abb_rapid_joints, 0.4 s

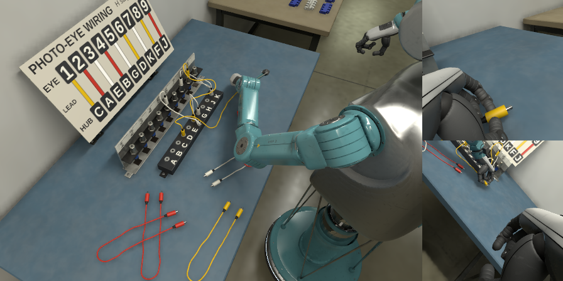R joints 51 90 -48 125 97 -51 -14, 387 -321 192, 0 0 -100, 70 72 0, 14, tips 17 26 106, 17 67 108, 6 44 74. L joints 42 16 -43 76 20 -49 68, 618 75 21, 16 -53 -83, -96 -28 0, 1, tips 18 -35 105, 20 -58 107, 7 -43 68. Torso joints 350. Base. Camera -137 666 909, 52 -29 -80, -49 -87 0
T_ROB_R: MoveAbsJ [50.9,90.4,-48.1,125.3,97.0,-51.4,-13.7], vmax, fine, tool0;
T_ROB_R: g_MoveTo 14.1;
T_ROB_R: Set_thumb [16.9,26.4,106.5];
T_ROB_R: Set_index [17.3,67.4,107.9];
T_ROB_R: Set_middle [6.3,43.5,73.9];
T_ROB_L: MoveAbsJ [41.5,16.2,-42.6,76.4,20.0,-48.7,67.6], vmax, fine, tool0;
T_ROB_L: g_MoveTo 0.9;
T_ROB_L: Set_thumb [18.2,-34.6,105.2];
T_ROB_L: Set_index [19.7,-57.6,107.3];
T_ROB_L: Set_middle [6.7,-43.3,68.1];
Set_torso [349.7];
Set_base [0.0,0.0,0.0];

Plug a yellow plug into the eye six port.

T_ROB_R: MoveAbsJ [50.9,90.5,-48.0,125.3,97.1,-51.5,-13.6], vmax, fine, tool0;
T_ROB_R: g_MoveTo 14.0;
T_ROB_R: Set_thumb [16.7,26.2,106.4];
T_ROB_R: Set_index [16.9,66.8,107.8];
T_ROB_R: Set_middle [6.3,43.5,73.2];
T_ROB_L: MoveAbsJ [54.9,15.9,-48.7,80.3,20.2,-74.8,61.5], vmax, fine, tool0;
T_ROB_L: g_MoveTo 0.0;
T_ROB_L: Set_thumb [19.2,-45.7,99.1];
T_ROB_L: Set_index [21.0,-44.6,99.3];
T_ROB_L: Set_middle [6.7,-43.3,64.1];
Set_base [0.0,-0.3,0.0];
